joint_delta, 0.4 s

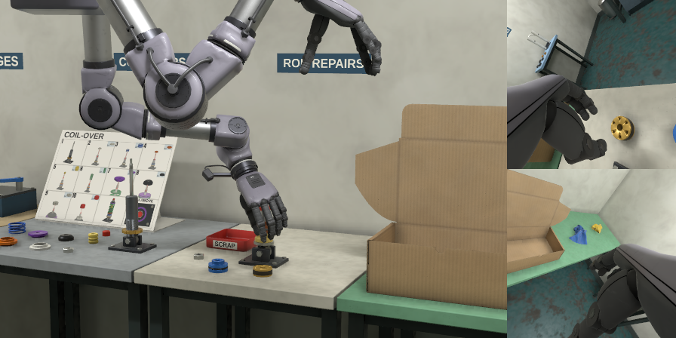R joints 23 16 126 -163 111 -170, 479 -199 1263, 0 0 -100, 100 0 0, 96, tips 15 -12 123, 26 105 124, 5 106 125, -16 106 122, -40 102 103. L joints -5 8 89 44 -65 -90, 398 234 877, 24 7 -97, -26 96 0, 40, tips 15 -20 124, 23 -76 126, 5 -75 126, -13 -75 122, -34 -76 109. Torso joints 768. Base. Camera 182 -1601 1286, 11 98 -14, 99 -11 0

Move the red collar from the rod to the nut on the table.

R500499500499500499500 L541620567607352635502t500503500i500500500m500500500r500500500l500501500 B500500500
